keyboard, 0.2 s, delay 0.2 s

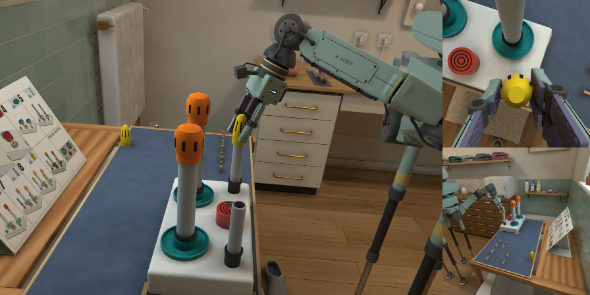R 75 357 786, -36 93 -10, -27 -1 96, 32. Base. Camera 603, 3 46 89, 100 -8 0

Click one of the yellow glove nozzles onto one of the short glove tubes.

> f5 x11
